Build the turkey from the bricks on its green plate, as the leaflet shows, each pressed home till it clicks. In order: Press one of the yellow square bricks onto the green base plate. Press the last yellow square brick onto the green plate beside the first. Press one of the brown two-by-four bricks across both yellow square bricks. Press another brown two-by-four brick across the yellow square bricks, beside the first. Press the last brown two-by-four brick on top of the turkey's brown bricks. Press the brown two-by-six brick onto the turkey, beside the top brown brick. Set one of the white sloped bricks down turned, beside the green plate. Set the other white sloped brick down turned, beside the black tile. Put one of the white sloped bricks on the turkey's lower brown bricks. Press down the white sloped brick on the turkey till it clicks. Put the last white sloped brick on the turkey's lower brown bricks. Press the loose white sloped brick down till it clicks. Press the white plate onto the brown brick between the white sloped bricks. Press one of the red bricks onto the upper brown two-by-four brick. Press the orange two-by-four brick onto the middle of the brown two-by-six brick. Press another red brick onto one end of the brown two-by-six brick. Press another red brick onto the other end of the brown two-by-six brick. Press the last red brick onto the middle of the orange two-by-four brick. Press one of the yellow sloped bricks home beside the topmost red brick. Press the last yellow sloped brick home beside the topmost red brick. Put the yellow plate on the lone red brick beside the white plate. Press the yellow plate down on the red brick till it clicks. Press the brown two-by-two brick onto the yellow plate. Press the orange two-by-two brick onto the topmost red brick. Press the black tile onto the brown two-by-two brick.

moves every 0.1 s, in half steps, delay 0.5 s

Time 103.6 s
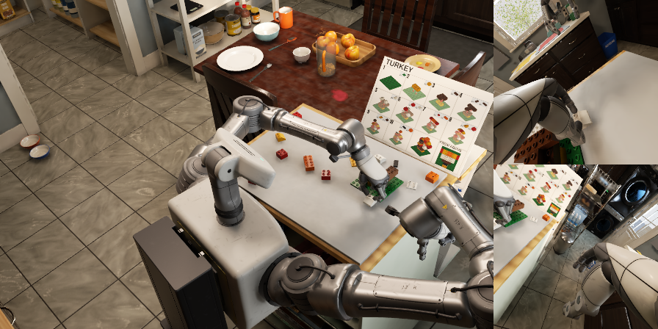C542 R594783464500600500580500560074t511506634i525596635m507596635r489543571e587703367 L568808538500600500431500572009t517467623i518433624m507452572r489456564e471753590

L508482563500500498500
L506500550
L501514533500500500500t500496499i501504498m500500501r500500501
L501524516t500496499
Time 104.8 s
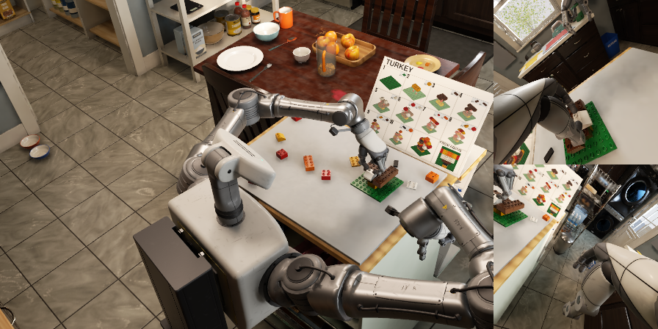C542 R594783464500600500580500560074t511506634i525596635m507596635r489543571e586703367 L570799557500600500431500572009t517467623i518433624m507452573r489455565e468747592

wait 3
L506500499497500505500
L511502498492500509500
L511502496
hold
L498500500500500500500
hold
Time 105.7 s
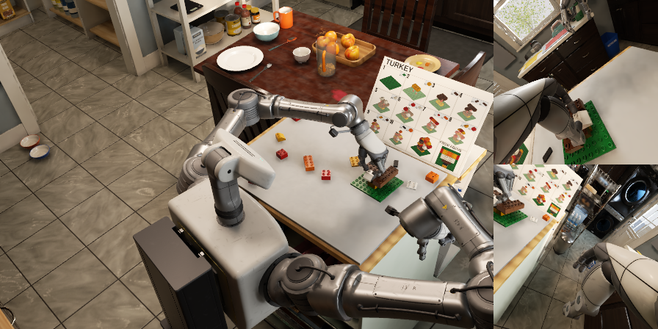C542 R594783464500600500580500560074t511506634i525596635m507596635r489543571e586703367 L570800557500600500431500572009t517467623i519433624m507452573r489455565e468747592

L498502500
L498504500
hold
hold
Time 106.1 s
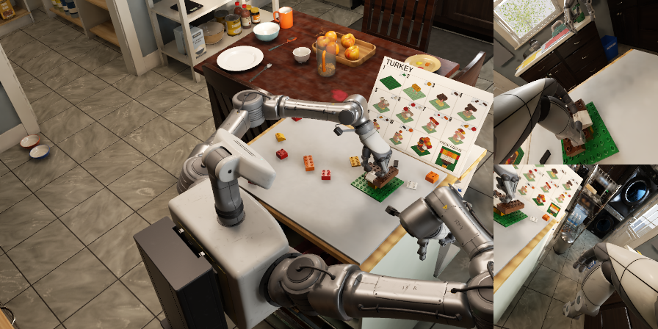C542 R594783464500600500580500560074t511506634i525596635m507596635r489543571e586703367 L573800557496600497431500572009t517467623i519433624m507452573r489455565e472748591

Lt500494498i500504498m500500499r500499499
Lt500494498i500505498m500500498r500499498
Lt500493498i501506498m500500497r500499497
Lt500492498m500500497r500499497
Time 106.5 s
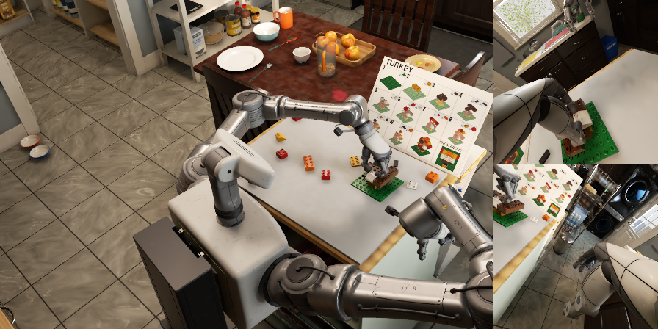C542 R594783464500600500580500560074t511506634i525596635m507596635r489543571e586703367 L572801557496600496431500572009t517467623i519433624m507452573r489455565e472748591

Lt500492498i501507498m500499497
Lt500492498
Lt500492497r500500499
L498504500
L498506500
L498508500
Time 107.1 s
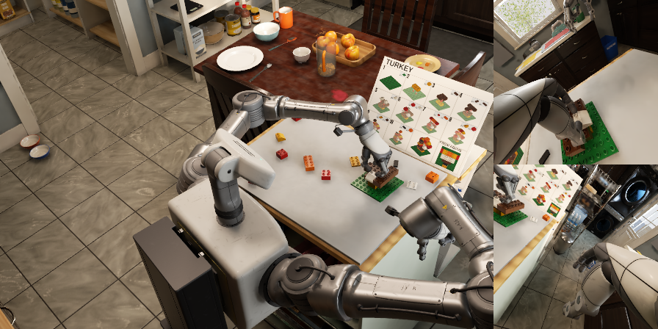C542 R594783464500600500580500560074t511506634i525596635m507596635r489543571e586703367 L572801557496600496431500572009t517467623i518433623m507452570r489454562e472748591

L498510500t500492498
L498512502
L498514502
hold
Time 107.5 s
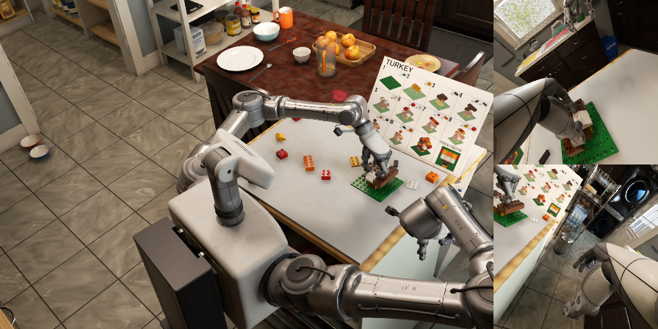C542 R594783464500600500580500560074t511506634i525596635m507596635r489543571e586703367 L573801557497600496431500572009t517467622i518433624m507451568r489454561e472748591

hold
hold
hold
hold
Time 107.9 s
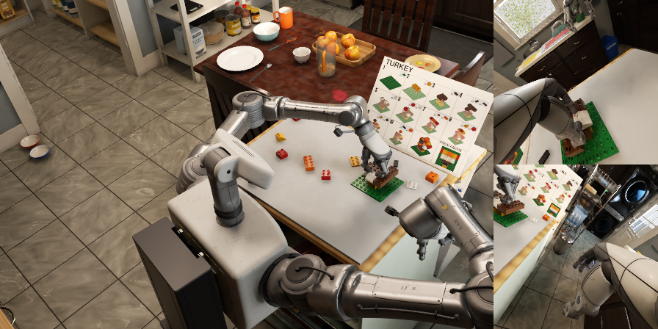C542 R593783464500600500580500560074t511506634i525596635m507596635r489543571e586703367 L573801557497600496431501572010t517468622i518433623m507451568r489454560e472749590

L498508500t500495499i500503499
L498504500t500499500i500501500
L498500500t500501500i500499500
L498498500t500501500
L498490500t500502500i500498500
L498482500i500497500
L498470500t500502500i499495501m500501503r500501503
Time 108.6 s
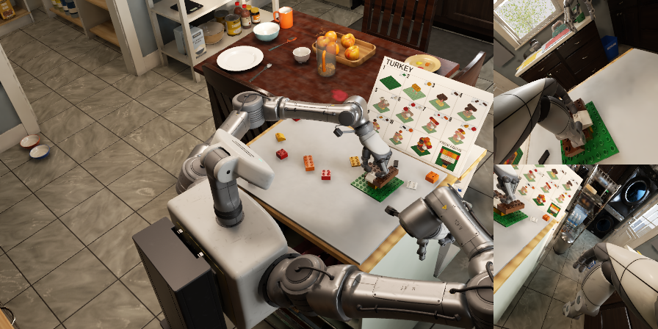C542 R594783464500600500580500560074t511506634i525596635m507596635r489543571e586703367 L573801557497600496431501572010t517469622i518434623m507451568r489454560e472749590

L498466500502500498500m500501506r500502506
L500476502505500495500m500500506r500503507
L501488504506500493500i500499500m500500507r500501506e496492501
Lm500501506r500500505e500492500
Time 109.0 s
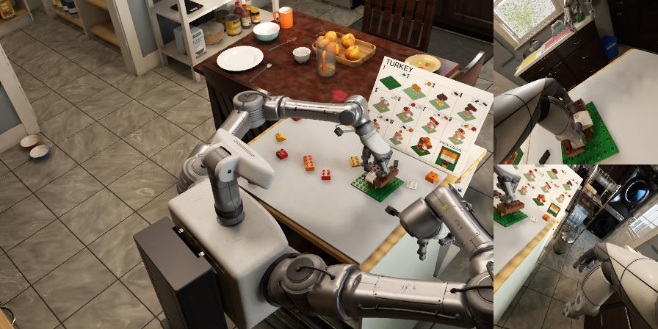C542 R594783464500600500580500560074t511506634i525596635m507596635r489543571e586703367 L573801557496600496431500572011t516470622i519433623m507451568r489454560e472749590

Lr500500503
Lm500500502
Lm500500501r500500501
Lt500499500i500499500
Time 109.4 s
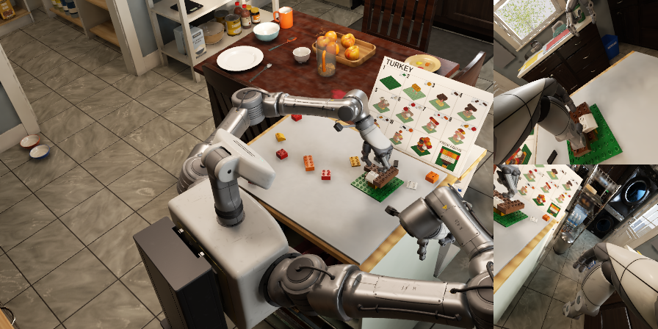C542 R594783464500600500580500560074t511506634i525596635m507596635r489543571e586703367 L573795557499600499431500572015t516471622i518428623m507452574r489457567e472746591

Lt501491502i500494502m500500506r500500502
Lt505470502i499462505m498488535r500501517
Lt510444493i504439497m497442555r497473551
Lt512439481i506436483m498395530r493417550
Lt509457479i509462482m500397492r493395517
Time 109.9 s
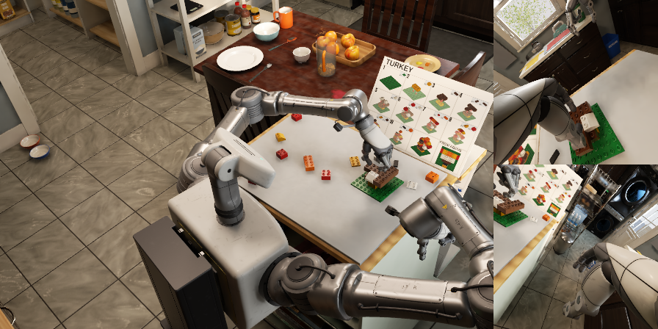C542 R594783464500600500580500560074t511506634i525596635m507596635r489543571e587703367 L574795558500600500431500572015t516472622i518428623m507453580r489457571e472745591

Lt505479484i508485489r496421485
Lt502491491i505492492m501488491
Lt500499498i499506506m500507506r499490491
Lt498512500i491540525m499551522r500521513
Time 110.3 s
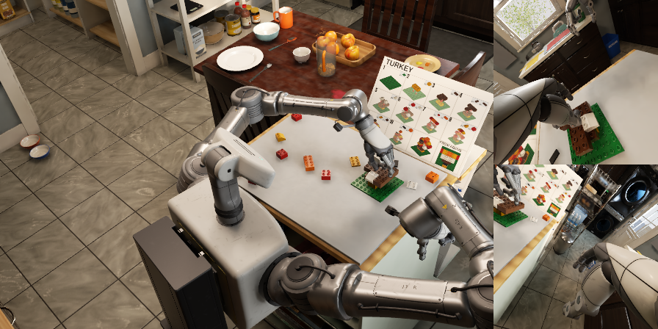C542 R594783464500600500580500560074t511506634i525596635m507596635r489543571e587703367 L574795558500600499431500572016t523430624i519377626m504419632r487446611e472745591

Lt495530495i490577529m500596501r503572517
Lt493548487i495584514m502595465r507602482
Lt495539485i500558500m503558450r507578445
Lt498520485i502533495r504533448
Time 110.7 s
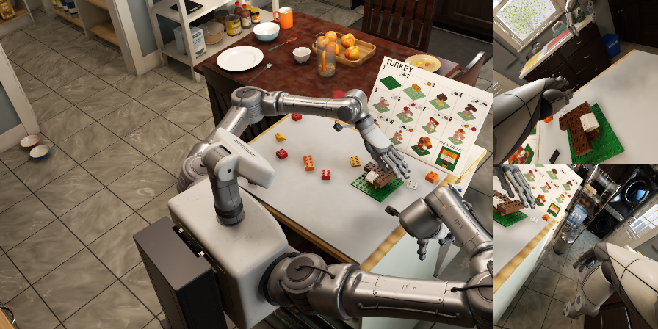C542 R594783464500600500580500560074t511506634i525596635m507596635r489543571e587703367 L574795558500600499431500572038t530399605i528351610m505338614r482350612e472745591

Lt499508494i501510498m500503489
Lt500503497i500503499m500501493r500500494
L498500500t500502498r500500498
L498508500502500498500t500501498
